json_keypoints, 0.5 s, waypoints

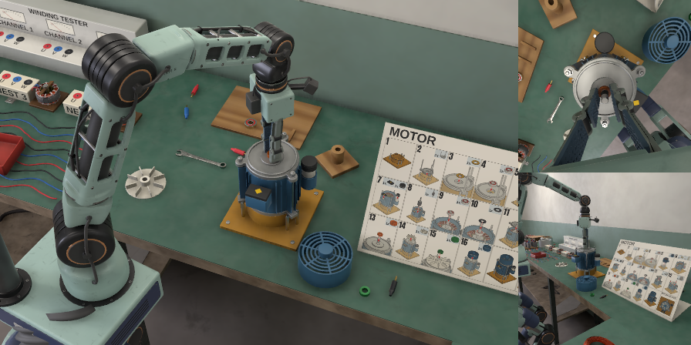R 444 -168 208, 0 0 -100, -60 -80 0, 21. Camera -557 -752 1358, 58 36 -73, 51 -86 -2
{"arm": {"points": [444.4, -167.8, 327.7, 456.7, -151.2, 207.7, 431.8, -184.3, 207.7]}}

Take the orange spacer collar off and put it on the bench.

{"arm": {"points": [447.5, -164.8, 373.1, 456.8, -152.1, 253.1, 437.8, -177.4, 253.1]}}
